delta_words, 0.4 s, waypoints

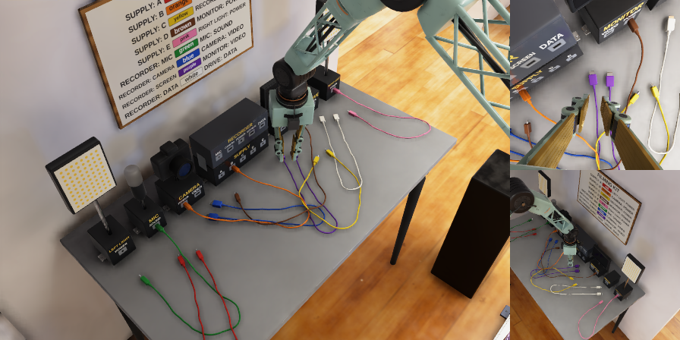R 55 1095 1071, -4 100 7, 99 3 10, 28. Base. Camera 1168, -3 74 67, 100 4 0

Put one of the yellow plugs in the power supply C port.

R right 99 down 3 away 26 tipnear 4 cw 26 tipright 1
